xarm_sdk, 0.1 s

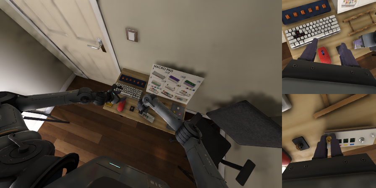R 374 63 45, 0 0 -100, -14 -99 0, 15. L 405 250 201, 51 -29 -81, -50 -87 0, 60. Base. Camera 213 19 902, 34 12 -93, 34 -94 0
right.set_servo_cartesian([373.6, 62.9, 44.9, 179.9, -0.2, -8.3])
right.set_gripper_position(132)
left.set_servo_cartesian([405.1, 250.1, 200.7, -179.9, -36.1, -29.9])
left.set_gripper_position(545)
base.move(0.0, 0.0, 0.0)

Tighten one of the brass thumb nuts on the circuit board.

right.set_servo_cartesian([373.1, 64.2, 44.9, 180.3, 0.2, -36.3])
right.set_gripper_position(0)
left.set_servo_cartesian([405.1, 250.3, 200.7, -179.9, -36.1, -29.9])
